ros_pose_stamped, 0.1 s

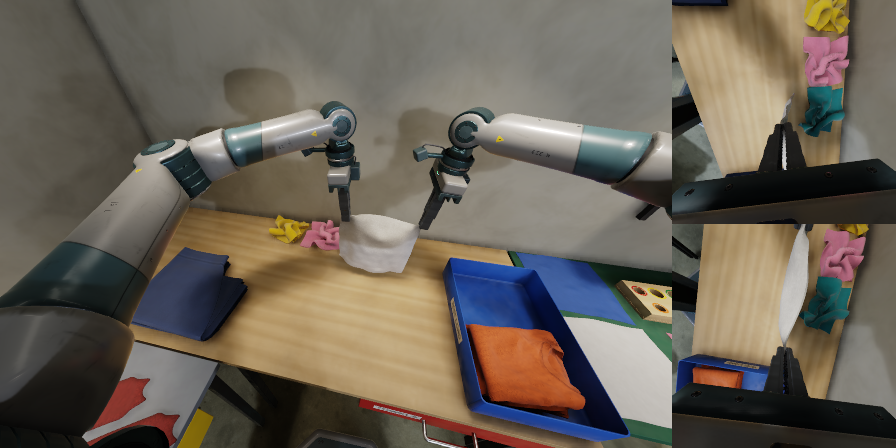R 647 -151 271, 0 11 -99, 100 0 0, 3. L 647 68 272, 0 -11 -99, 100 0 0, 6. Base. Camera 141 13 678, 75 13 -65, 16 -99 0
right_pose: {position: {x: 0.6468, y: -0.1514, z: 0.2713}, orientation: {x: -0.706, y: -0.706, z: -0.037, w: 0.040}}
right_gripper: {position: 0.0032}
left_pose: {position: {x: 0.6466, y: 0.0682, z: 0.2716}, orientation: {x: 0.707, y: 0.706, z: -0.037, w: 0.038}}
left_gripper: {position: 0.0065}
base: {forward: 0.0000, left: 0.0000, turn_left: 0.000}

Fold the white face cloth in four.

right_gripper: {position: 0.0052}
left_pose: {position: {x: 0.6467, y: 0.0682, z: 0.2717}, orientation: {x: 0.707, y: 0.706, z: -0.037, w: 0.038}}
left_gripper: {position: 0.0079}
base: {forward: 0.0000, left: 0.0001, turn_left: 0.000}
